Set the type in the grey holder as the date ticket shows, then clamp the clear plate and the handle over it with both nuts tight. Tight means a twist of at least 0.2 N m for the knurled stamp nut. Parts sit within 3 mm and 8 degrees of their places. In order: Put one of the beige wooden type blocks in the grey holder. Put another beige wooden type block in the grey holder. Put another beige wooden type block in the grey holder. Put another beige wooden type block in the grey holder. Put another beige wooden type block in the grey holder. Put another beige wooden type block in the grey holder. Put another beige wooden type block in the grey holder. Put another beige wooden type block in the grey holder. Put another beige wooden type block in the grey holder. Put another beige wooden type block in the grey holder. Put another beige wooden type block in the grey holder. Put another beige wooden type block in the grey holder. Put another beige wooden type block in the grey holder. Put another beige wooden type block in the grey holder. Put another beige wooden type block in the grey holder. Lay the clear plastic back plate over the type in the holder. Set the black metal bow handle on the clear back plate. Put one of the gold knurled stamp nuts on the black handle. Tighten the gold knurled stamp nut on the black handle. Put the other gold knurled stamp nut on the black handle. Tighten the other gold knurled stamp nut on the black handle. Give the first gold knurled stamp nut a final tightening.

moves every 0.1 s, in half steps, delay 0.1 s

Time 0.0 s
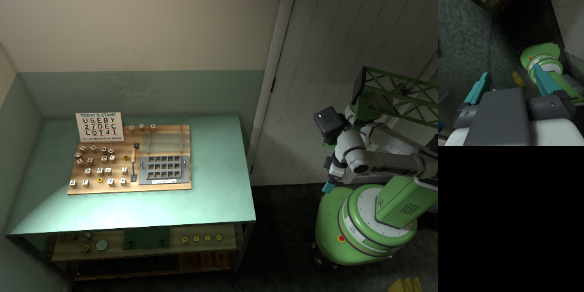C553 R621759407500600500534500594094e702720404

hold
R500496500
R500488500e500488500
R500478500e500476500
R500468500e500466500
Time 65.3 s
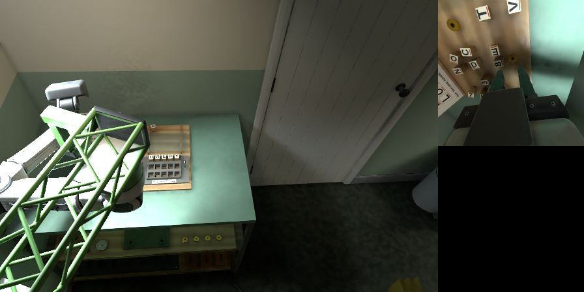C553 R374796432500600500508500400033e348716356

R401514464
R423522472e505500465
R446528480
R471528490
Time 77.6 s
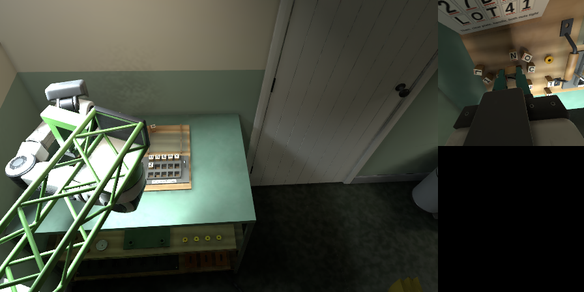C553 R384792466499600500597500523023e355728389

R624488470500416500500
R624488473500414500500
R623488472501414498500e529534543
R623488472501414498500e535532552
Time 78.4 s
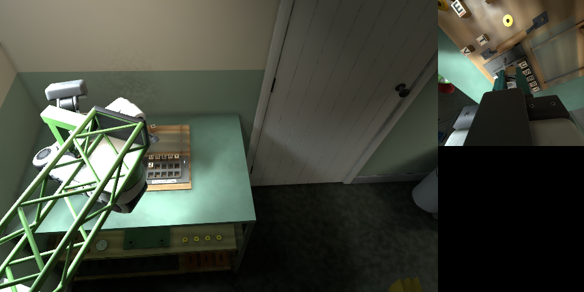C553 R435789454499600500512500599023e368740410

R557542488501470498500
R529542493500486500500
R511534495
R501520498
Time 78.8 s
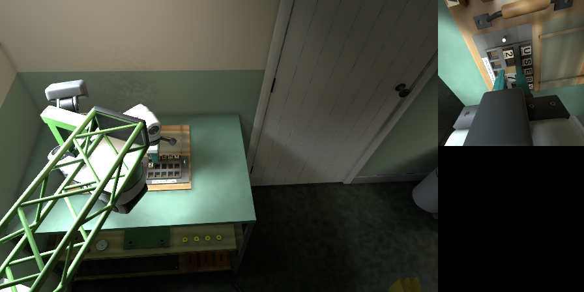C553 R446797452499600500492500600023e373747413

hold
hold
hold
hold
R500510500
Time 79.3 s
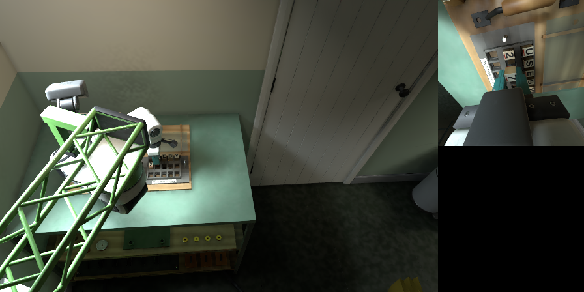C553 R446799452500600500492500600023e373747412

R500524500
R500534500501500498500
R500534500
R500530500e502508494
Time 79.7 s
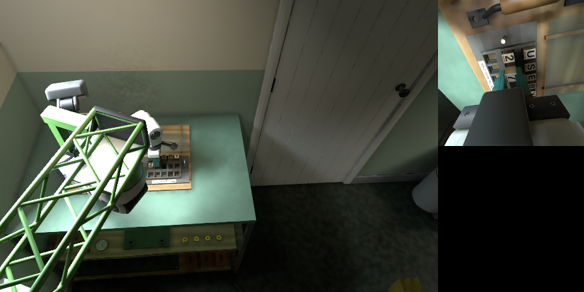C553 R445805452500600500492500600023e374750410

R500524500
R500518500
R500516500500500500510
R500510500
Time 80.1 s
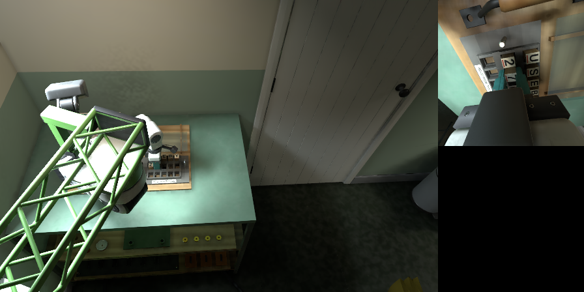C553 R446810452500600500492500600023e374752409

hold
hold
hold
hold
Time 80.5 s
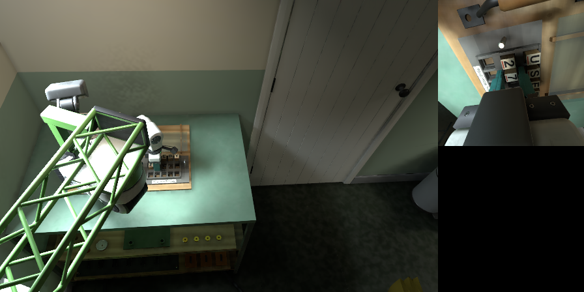C553 R446810452500600500492500600033e374752409

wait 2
R500486500
R498472499
R496456499
R488444499500500500496
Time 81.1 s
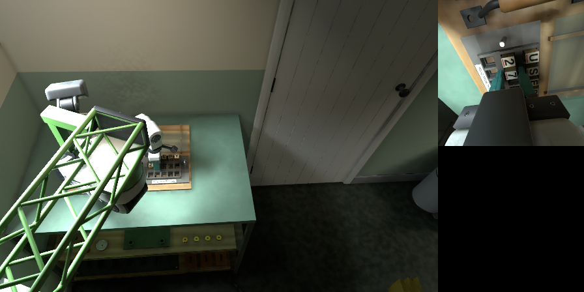C553 R445806452500600501492499600033e374750410

R473442497e476466496
R452450492e465466477
R429464488e454470450
R409478485e449474429
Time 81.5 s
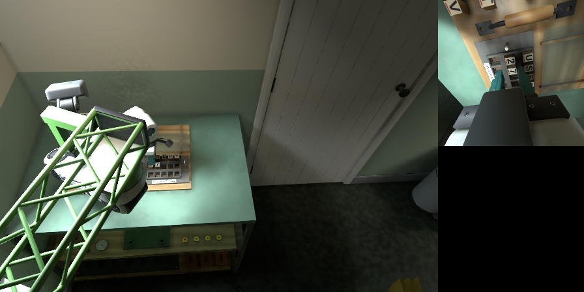C553 R440796451500600501492499600033e369745408

R397494481e449476415
R392504481
R390508481
R391510482
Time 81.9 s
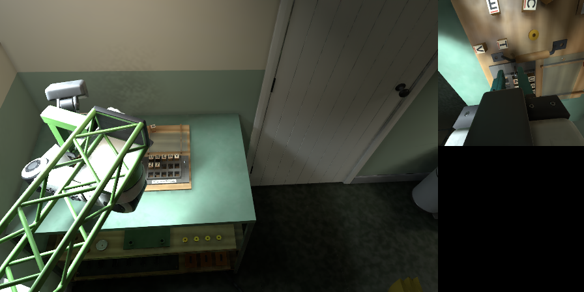C553 R416794447500600501492499600029e357739385

R397516484497502501500
R411520486e485488437
R431526487e491492453
R452528492
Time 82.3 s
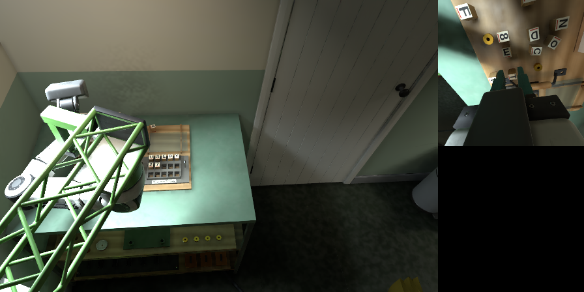C553 R397797444501600499493501600029e354738373

R476528496
R494524498
R498514499
hold
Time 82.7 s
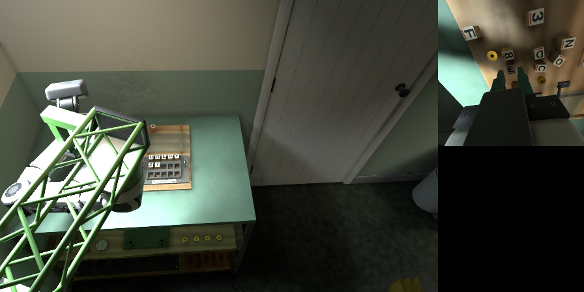C553 R390804443500600499493501600029e354740369

R500500500
hold
hold
R500514500
R500526500502500501500
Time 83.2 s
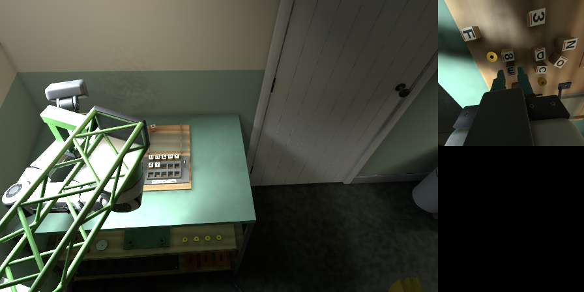C553 R390805443500600499493501600029e354740369

R501530498
R501526498
R500518500
hold
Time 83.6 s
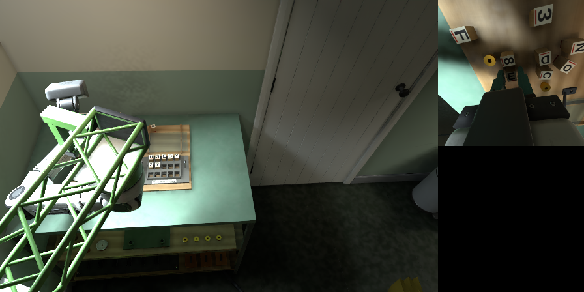C553 R390810443500600500493500600029e355743368

hold
R500498500500500500471
hold
hold
hold
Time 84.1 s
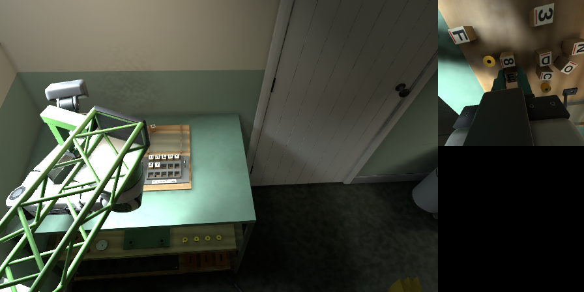C553 R390811443500600500493500600020e355743368

hold
hold
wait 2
R500486500
R500472500
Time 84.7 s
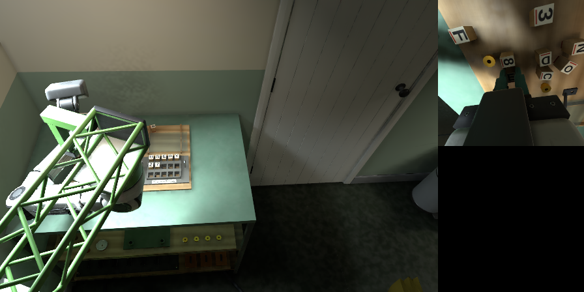C553 R390810443500600500493500600019e355743368

R504458501500502500500e489474505
R512448501500506500500e488468511
R531446504500516500500
R555452508498530499500
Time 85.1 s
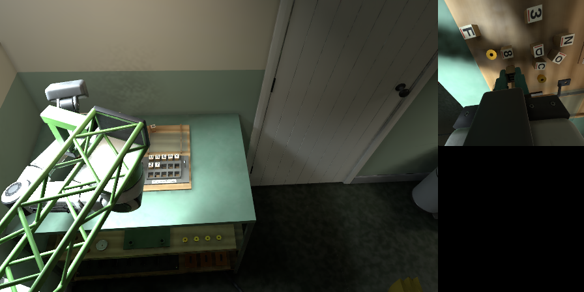C553 R393800443500600500499500600019e353737371

R583460513498550499500
R601470515500566500500
R611478517500574500500e519482597
R614482517500576500500e528480606
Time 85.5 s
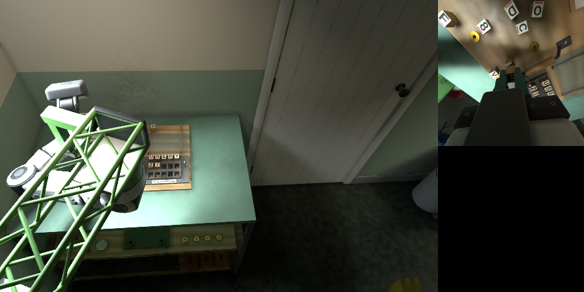C553 R414793446500600500542500591019e355734388

R617484516500576500500e537482609
R615486515501576498500
R614488517501576498500
R613490518500576500500
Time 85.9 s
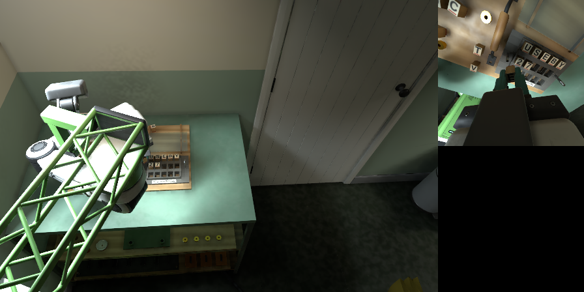C553 R438790450500600500585500553019e365731411

R605500516500568500500e572494594
R593514512498558499500e565498575
R567530509500540500500
R542540506501524498500
